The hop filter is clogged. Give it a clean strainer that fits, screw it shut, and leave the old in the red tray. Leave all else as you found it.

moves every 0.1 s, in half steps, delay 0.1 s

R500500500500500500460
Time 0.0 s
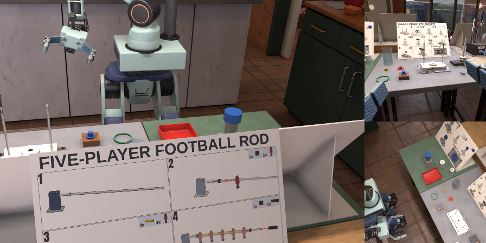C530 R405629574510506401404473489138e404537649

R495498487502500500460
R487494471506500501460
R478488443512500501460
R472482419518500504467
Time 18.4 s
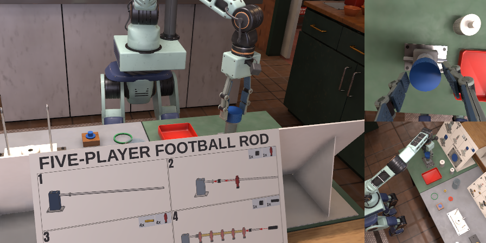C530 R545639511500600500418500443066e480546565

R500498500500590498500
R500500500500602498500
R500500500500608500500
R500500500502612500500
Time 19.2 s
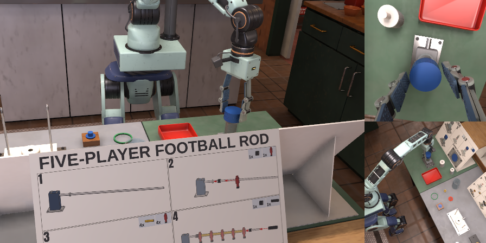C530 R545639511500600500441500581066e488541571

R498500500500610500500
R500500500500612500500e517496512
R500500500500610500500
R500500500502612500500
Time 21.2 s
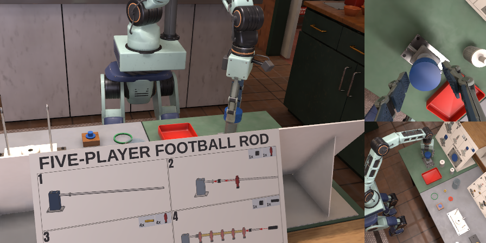C530 R546639511500600501460501408066e512541586

R500500500498594500500
R500498500500576500476
R500500502500544500500
R500502500500516500500
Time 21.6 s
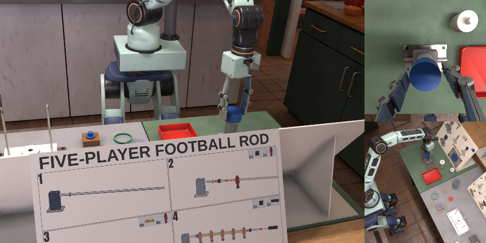C530 R546639511500600500413500451062e516542589

R500500500
hold
hold
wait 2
R500500500500468500500
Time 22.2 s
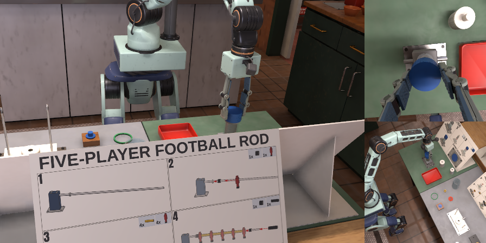C530 R546639511500600500411500454053e516542589

R500500500500434500500
R500500500500410500500
R500500500500396500500
R500498500500390502500
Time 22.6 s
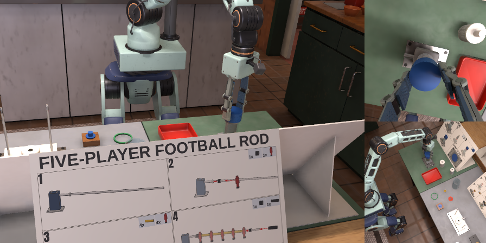C530 R546639511500600500438500422053e514541588

R500498500498390502500
R500498500498390500500
R500498500498390500500
R500498500498388500500
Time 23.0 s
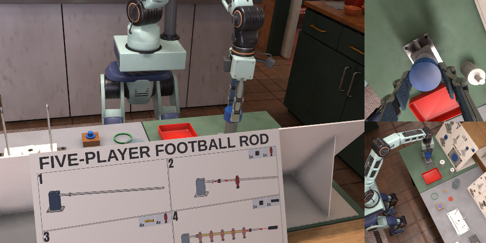C530 R546639511500600501516501401053e509540585

R500498500500390500500
R500498500500390500500
R500498500500388498500
R500498500500390500500
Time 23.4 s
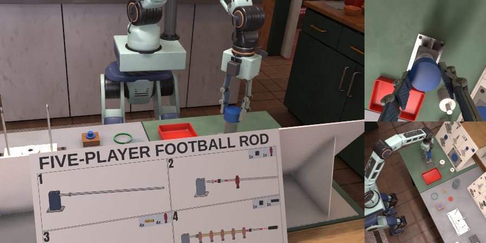C530 R546639511499600500584501446052e504539582

R500498500500388500500
R500498500500388500500
R500496500500388500500
R500496500500388500500
